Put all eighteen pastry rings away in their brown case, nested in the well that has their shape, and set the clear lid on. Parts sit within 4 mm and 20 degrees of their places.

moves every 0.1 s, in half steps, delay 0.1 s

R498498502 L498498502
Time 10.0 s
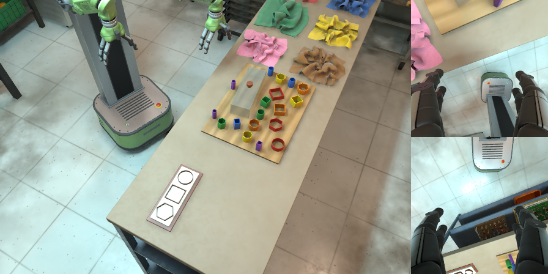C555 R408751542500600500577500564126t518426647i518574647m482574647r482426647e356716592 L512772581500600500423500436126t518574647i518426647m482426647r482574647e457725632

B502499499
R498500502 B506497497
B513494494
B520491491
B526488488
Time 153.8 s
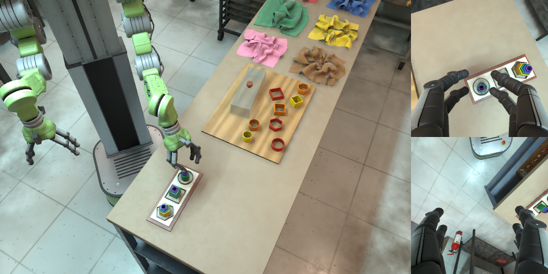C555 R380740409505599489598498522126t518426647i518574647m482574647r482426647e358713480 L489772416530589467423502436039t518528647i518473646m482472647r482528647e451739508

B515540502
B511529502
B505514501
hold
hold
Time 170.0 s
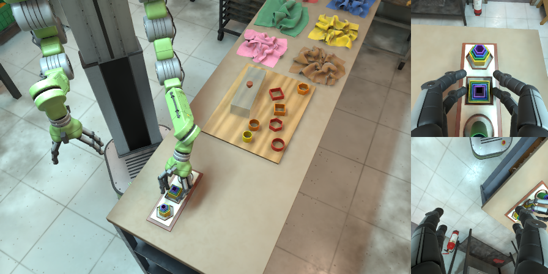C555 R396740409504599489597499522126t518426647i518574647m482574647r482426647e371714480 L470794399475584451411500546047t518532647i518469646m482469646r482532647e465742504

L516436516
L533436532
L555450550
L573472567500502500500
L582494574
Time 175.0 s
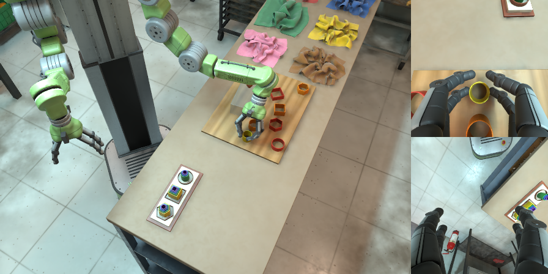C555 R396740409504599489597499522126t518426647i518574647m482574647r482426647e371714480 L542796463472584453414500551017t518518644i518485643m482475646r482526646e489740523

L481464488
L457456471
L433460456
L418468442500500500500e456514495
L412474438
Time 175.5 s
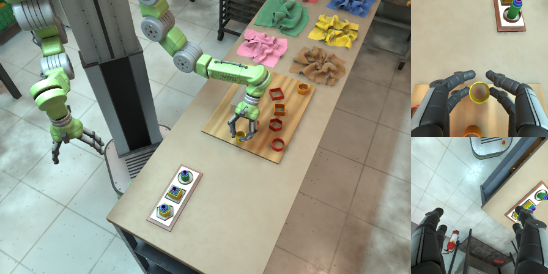C555 R396740409504599489597499522126t518426647i518574647m482574647r482426647e371714480 L530787454473584453414500550017t518518644i518485643m482475646r482526647e481741522

L410478438
L412480438
L412482438
L412482440
L410480438
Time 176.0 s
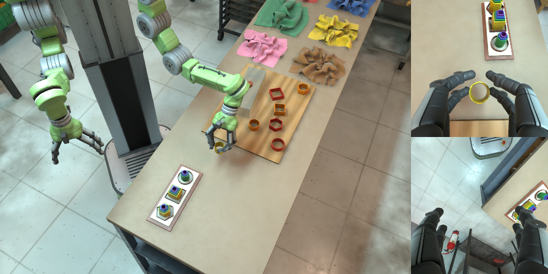C555 R396740409504599489597499522126t518426647i518574647m482574647r482426647e371714480 L508782438473584453414500550017t518518644i518485643m482475646r482526647e471743521

L412480438
L412482440
L414482440
L420486445
L431492452
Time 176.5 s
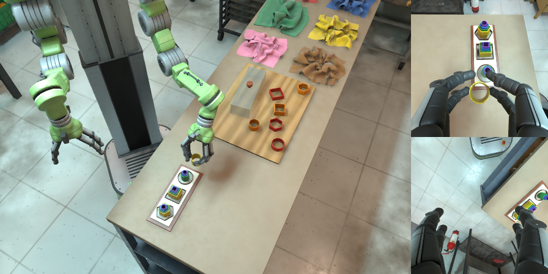C555 R396740409504599489597499522126t518426647i518574647m482574647r482426647e371714480 L486778421473584453414500551017t518518644i518485643m482475646r482526647e467742517

L449504466
L466510478
L483510490
L496506500
L500504502
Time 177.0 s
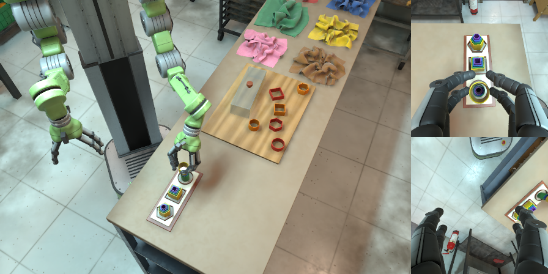C555 R396740409504599489597499522126t518426647i518574647m482574647r482426647e371714480 L478780416473584453414500551017t518518644i518485643m482475646r482526647e465742515

hold
hold
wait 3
L502498504
hold
hold
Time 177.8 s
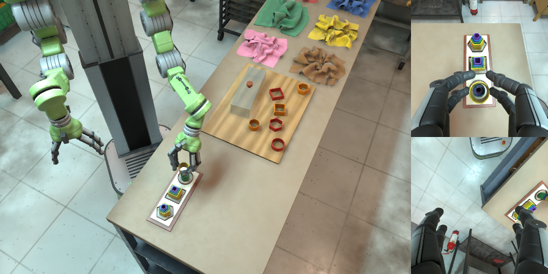C555 R396740409504599489597499522126t518426647i518574647m482574647r482426647e371714480 L478780416472584453414500551017t518518644i518485643m482475646r482526647e465742515

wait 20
L500512502
L500524500
L500528500
L500522500
L500526502
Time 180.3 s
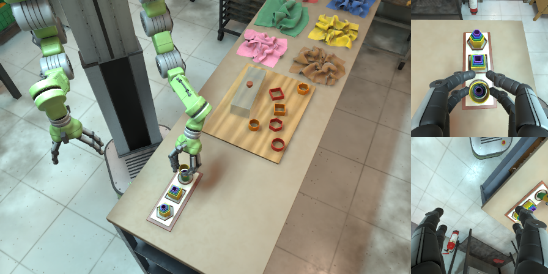C555 R396740409504599489597499522126t518426647i518574647m482574647r482426647e371714480 L478785416472584453414500551017t518518644i518485643m482475646r482526647e465743515

L498532504
L500534502
L500532502
L500524502
L498514502m500512496r500488496
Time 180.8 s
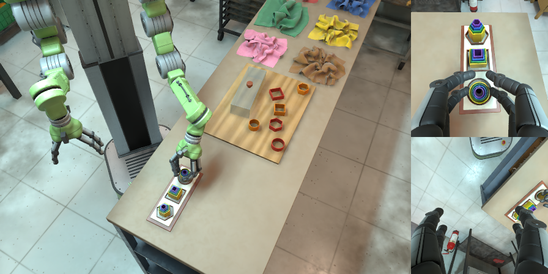C555 R396740409504599489597499522126t518426647i518574647m482574647r482426647e371714480 L478793416472584453414500551017t518518644i518485643m482475646r482526647e465744516

L500504502t500503501i500496501m500508498r500492498
Lt500509502i500489502m500500499r500500499
Lt500512502i500485503m500494500r500505500
Lt500510502i500487502m500494500r500505500
Lm500494500r500505500
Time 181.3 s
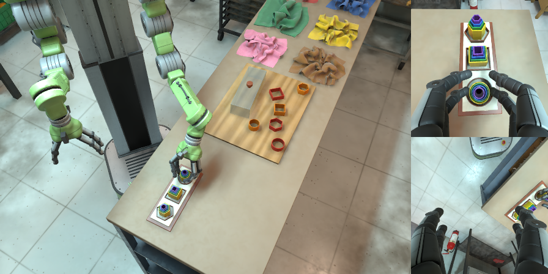C555 R396740409504599489597499522126t518426647i518574647m482574647r482426647e371714480 L478794416472584453414500551038t518528646i518474646m482472646r482529646e465745516

Lm500498500r500502500
hold
hold
L502476504
L507452509500496500500t500503500i500497501m500497501r500503501
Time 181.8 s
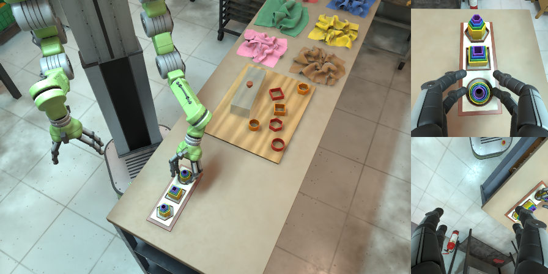C555 R396740409504599489597499522126t518426647i518574647m482574647r482426647e371714480 L478793416472584453414500551047t518531647i518469646m482468646r482532646e465744516

L526438523500490500500i500496501e501500510
L546440539500484500500t500503500i500497500m500497500r500503500
L568460558500478500500
L581480570500472500500
L588496576500470500500
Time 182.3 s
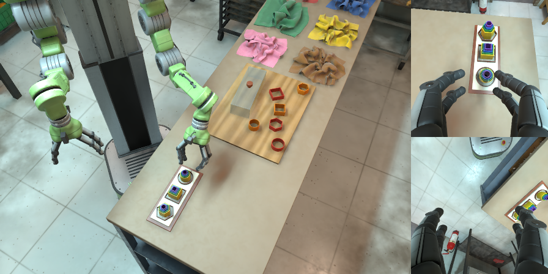C555 R396740409504599490597499522126t518426647i518574647m482574647r482426647e371714480 L492781427480584449407500536053t518535647i518465647m482465646r482535647e464745523

L590502577500470500500
L590506577500468500500
L588506574502468500500
L588504574502468498500
L590504577500468498500
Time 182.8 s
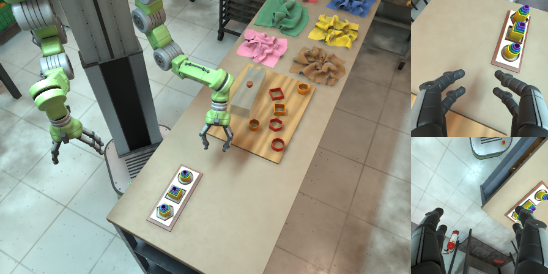C555 R396740409504599489597499522126t518426647i518574647m482574647r482426647e371714480 L515782446494584446400499509054t518535647i518465647m482465646r482535646e462745531

L590506577500470498500
L590506577500470500500
L590506577502468500500
L590506577502468498500e516506502
L590504577502468498500
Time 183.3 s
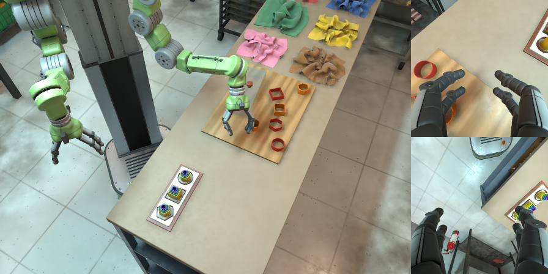C555 R396740409504599489597499522126t518426647i518574647m482574647r482426647e371714480 L538784465509584446402499482054t518535647i518465647m482465646r482535646e465745532

L588504576500468498500
L590504579500468498500
L590504579500468498500
L590504577502468498500
L588504576502468500500
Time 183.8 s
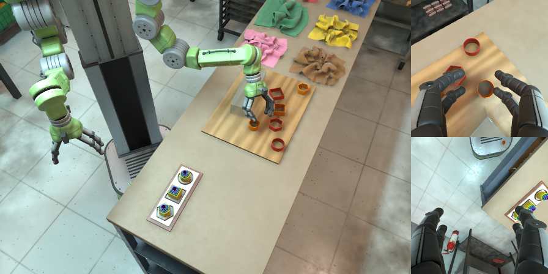C555 R396740409504599489597499522126t518426647i518574647m482574647r482426647e371714480 L562785485524584451410499456054t518535647i518465647m482465646r482535646e473745533

L588504576502468500500
L588504576500468498500
L588504576500468498500
L588504578502468498500
L588502578502468498500
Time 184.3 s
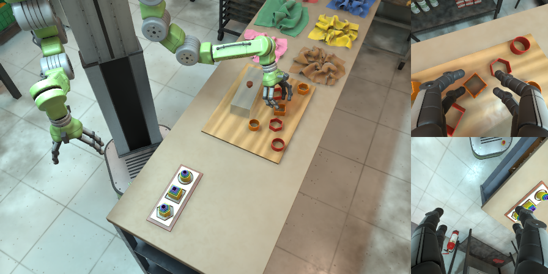C555 R396740409504599489597499522126t518426647i518574647m482574647r482426647e371714480 L585787505536584459426499433054t518535647i518465647m482465646r482535646e486742535

L588502576500470498500
L588502576500468498500
L586504576502468498500
L578506571502470498500
L571506562502474498500
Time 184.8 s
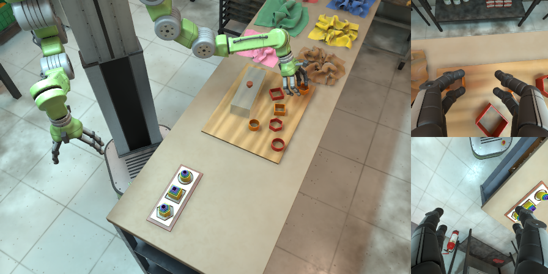C555 R396740409504599489597499522126t518426647i518574647m482574647r482426647e371714480 L608788524545584470446499416054t518535647i518465647m482465646r482535646e502735539

L553510546500480498500
L535512530500488498500
L514512516502494500500
L503506506
hold
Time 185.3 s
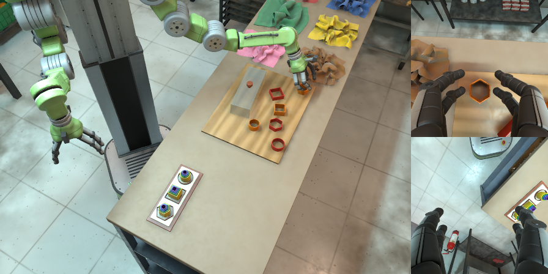C555 R396740409504599489597499522126t518426647i518574647m482574647r482426647e371714480 L616791532548584475455500411054t518535647i518465647m482465646r482535646e510730541

hold
hold
hold
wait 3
L496496500
hold
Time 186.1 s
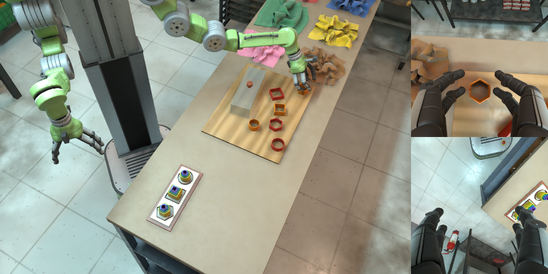C555 R396740409504599489597499522126t518426647i518574647m482574647r482426647e371714480 L616791532548584476455500411054t518535647i518465647m482465646r482535646e509730541

hold
hold
L496516500
L496530500t500497500i500503500m500503500r500497500
L496526500t500491500i500508500m500508500r500492500
L498512502498500498500t500488500i500512500m500512500r500488500
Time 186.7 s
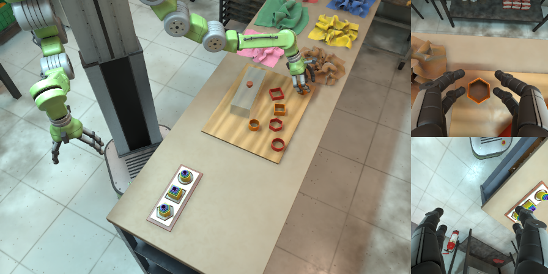C555 R396740409504599489597499522126t518426647i518574647m482574647r482426647e371714480 L616796531548584476455500411051t518533647i518466647m482466646r482534646e510731541

Lt500495500i500504500m500504500r500496500
L496500502t500499499i500504499m500505499r500495499
Lt500497498i500507497m500510497r500489497
Lt500494498i500510497m500513497r500486497
Lm500513497r500487497
